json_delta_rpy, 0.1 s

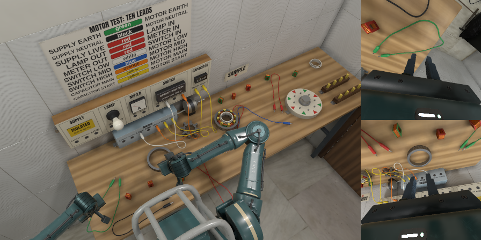R 419 -130 196, 57 -1 -82, 0 100 -1, 26. L 410 229 97, 19 5 -98, -25 97 0, 26. Base. Camera -76 72 1288, 50 -27 -83, -48 -88 -1

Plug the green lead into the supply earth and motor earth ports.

{"right": {"position": {"x": -1.5, "y": 11.4, "z": -4.3}}, "left": {"position": {"x": 7.2, "y": -4.3, "z": 1.0}, "rotation": {"roll": 0.1, "pitch": -1.7, "yaw": -5.4}}}
